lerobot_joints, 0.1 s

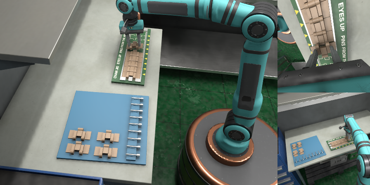R joints 28 6 96 -3 87 72, 603 -295 56, -17 3 -99, 97 -15 -17, 40. Camera 684 813 896, -7 -68 -73, -100 6 5
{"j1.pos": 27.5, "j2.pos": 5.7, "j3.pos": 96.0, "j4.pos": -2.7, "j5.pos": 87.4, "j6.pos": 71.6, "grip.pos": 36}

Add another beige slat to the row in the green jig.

{"j1.pos": 28.0, "j2.pos": 5.9, "j3.pos": 96.3, "j4.pos": -3.1, "j5.pos": 87.0, "j6.pos": 71.1, "grip.pos": 27}
